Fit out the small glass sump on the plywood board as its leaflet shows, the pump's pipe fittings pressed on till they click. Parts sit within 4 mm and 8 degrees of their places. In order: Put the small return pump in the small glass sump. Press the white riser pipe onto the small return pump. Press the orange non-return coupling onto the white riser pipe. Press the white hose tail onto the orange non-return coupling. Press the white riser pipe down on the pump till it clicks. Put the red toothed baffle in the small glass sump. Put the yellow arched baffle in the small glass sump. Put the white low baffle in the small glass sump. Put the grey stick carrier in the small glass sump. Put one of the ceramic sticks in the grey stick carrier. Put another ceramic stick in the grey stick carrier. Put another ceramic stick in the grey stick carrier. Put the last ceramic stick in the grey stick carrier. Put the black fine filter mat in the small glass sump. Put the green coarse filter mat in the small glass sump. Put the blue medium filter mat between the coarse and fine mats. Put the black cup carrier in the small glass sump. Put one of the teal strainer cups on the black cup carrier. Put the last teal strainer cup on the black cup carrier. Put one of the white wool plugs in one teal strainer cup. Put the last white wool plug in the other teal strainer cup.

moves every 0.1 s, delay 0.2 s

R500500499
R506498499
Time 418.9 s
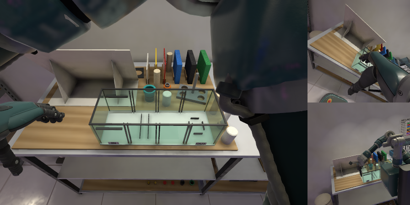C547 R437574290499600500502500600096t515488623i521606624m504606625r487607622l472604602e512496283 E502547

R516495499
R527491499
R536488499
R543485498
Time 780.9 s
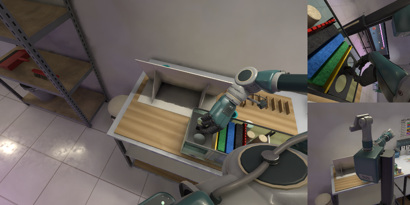C554 R553632320456588516461497408022t515528624i524565626m507565625r490541566l478539560e616543281 E472554

R493455515498518497500t500484500i500516500m500516500
R491460522498519497500t500483500i500517500m500517500
R489468527498519497500t500485500i500514500m500514500
R488475530498518498500i500508500
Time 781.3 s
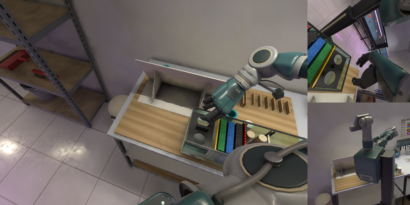C554 R551614327465590525439498421055t515512624i524582625m507582625r490541566l478539560e617538273 E472554

R487480532498518498500
R487484533498519498500
R487488533498519498500
R487492533498519498500
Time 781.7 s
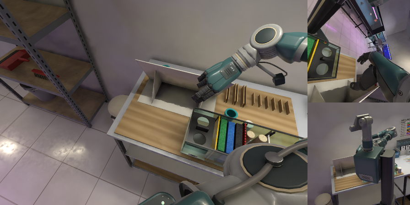C554 R546605340475592530420498440073t515503624i524590625m507590625r490541566l478539560e616540277 E472554

R488494533498519498500
R488496532498518498500
R488497532497518498500
R488498532497519499500
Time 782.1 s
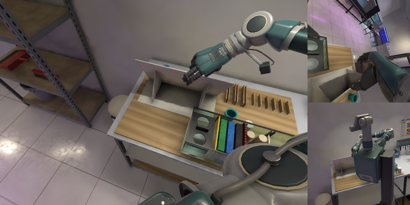C554 R542602355486594531407498464073t515503624i524590625m507590625r490541566l478539560e614544285 E472554

R488499531497519499500
R488499530498519499500
R488499531498519499500
R489498531498519500500
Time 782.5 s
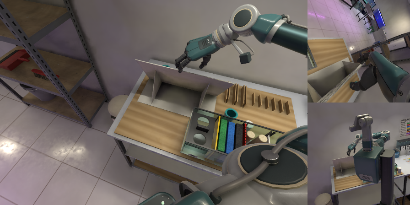C554 R537602369496596529400499491073t515503624i524590625m507590625r490541566l478539560e610551294 E472554

R489499531497518500500
R489498531497518500500
R488499530497519500500
R489499530498519500500
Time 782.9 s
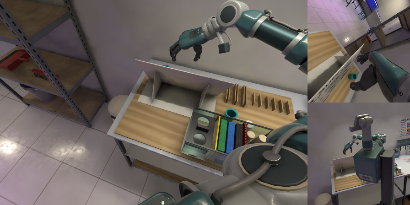C554 R533602382503597524402499518073t515503624i524590625m507590625r490541566l478539560e604559304 E472554

R489500531498519501500
R489501531498519501500
R489502531498518501500
R489504531498518501500
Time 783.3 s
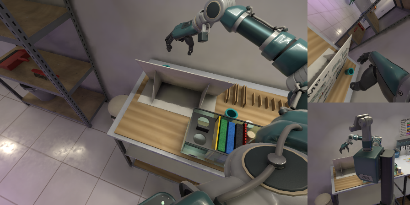C554 R529602396508598518411499545073t515503624i524590625m507590625r490541566l478539560e595566313 E472554

R489506531498519501500
R490509531498519502500e473504520
R490513530498518502500e472505518
R491516530498518502500
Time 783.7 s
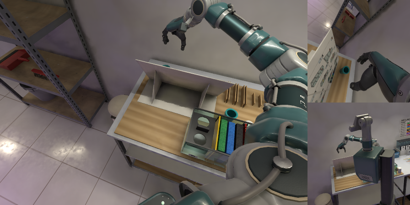C555 R525605409509599511426499567073t515503624i524590625m507590625r490541566l478539560e584569321 E472554

R491521527499519502500
R492525525499519502500
R493530521499519502500
R495535517499518503500
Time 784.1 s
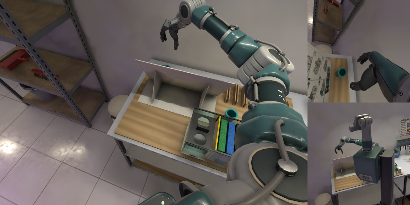C555 R521614421508600505447500585073t515503624i524590625m507590625r490541566l478539560e572572327 E472554

R497541512499518503500
R499545507500519503500
R499546502500518503500
R500543500500516502500
